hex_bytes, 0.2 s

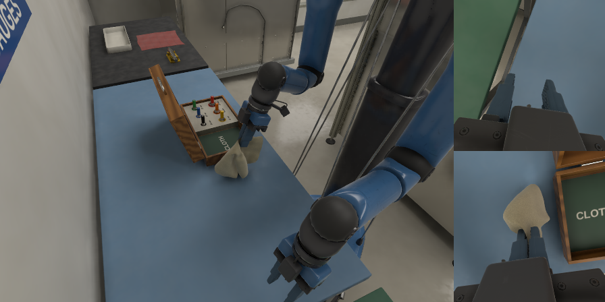R 47 547 609, -31 94 -12, -37 0 93, 6. L 115 599 197, -29 94 -19, -55 0 84, 42. Base. Camera 691, -1 69 72, 100 1 0

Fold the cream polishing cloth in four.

800800800800800800F728008008008008008008E2800800800
